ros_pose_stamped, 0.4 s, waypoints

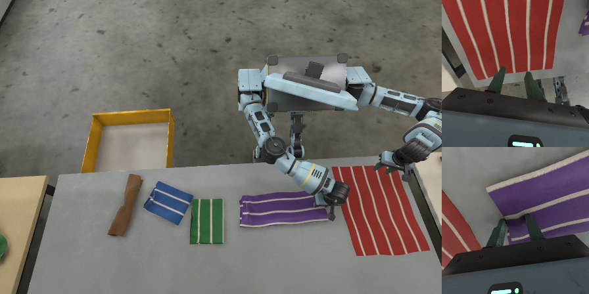R 586 86 813, 0 -3 -100, 3 -100 3, 41. L 460 333 948, -2 -5 -100, -30 -95 5, 41. Base. Camera 863 -330 2000, -45 -5 -89, -1 100 -5
right_pose: {position: {x: 0.5857, y: 0.0855, z: 0.8132}, orientation: {x: 1.000, y: 0.014, z: 0.000, w: 0.017}}
right_gripper: {position: 0.0413}
left_pose: {position: {x: 0.4599, y: 0.3333, z: 0.9478}, orientation: {x: 0.988, y: -0.151, z: -0.008, w: 0.025}}
left_gripper: {position: 0.0407}
base: {forward: 0.0000, left: 0.0000, turn_left: 0.000}

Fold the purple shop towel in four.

right_pose: {position: {x: 0.5856, y: 0.0815, z: 0.8117}, orientation: {x: 1.000, y: 0.014, z: 0.001, w: 0.026}}
right_gripper: {position: 0.0305}
left_pose: {position: {x: 0.4602, y: 0.3334, z: 0.9475}, orientation: {x: 0.988, y: -0.151, z: -0.008, w: 0.025}}
